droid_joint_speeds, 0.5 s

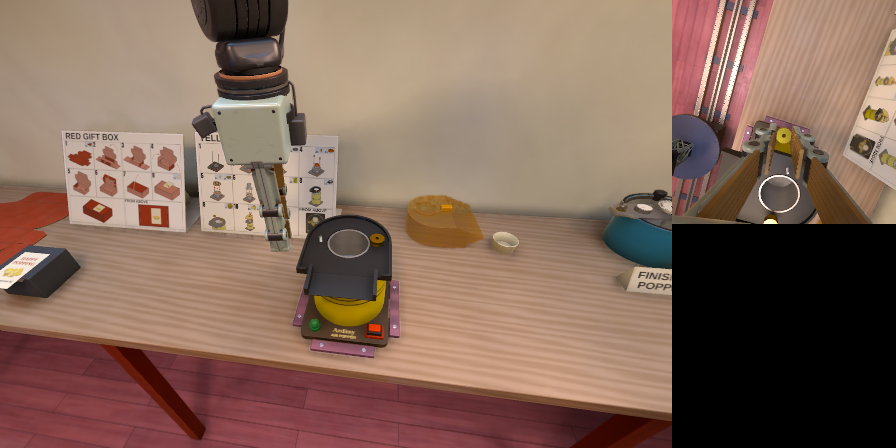R joints -42 33 101 1 46 -58, 591 517 203, 0 1 -100, 99 17 0, 23. Torso joints 52. Base. Camera 202 349 545, 77 13 -62, 14 -99 -3

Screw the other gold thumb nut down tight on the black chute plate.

[0.16, -0.11, 0.03, 0.01, 0.08, -0.81, 1.00, 0.000, 0.000, 0.000, 0.000]
